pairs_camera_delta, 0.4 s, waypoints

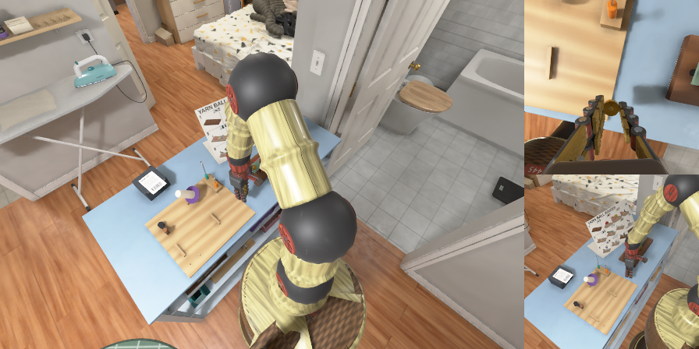R -82 89 987, -1 57 82, 47 -72 51, 24. Base. Camera 967, 0 -56 -83

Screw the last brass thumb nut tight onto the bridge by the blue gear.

position x=+72 y=-115 z=+58 rotation rx=+0.5 ry=-6.8 rz=-10.4 grip=-10 | base forward=+0 left=+0 turn_left=+0.0
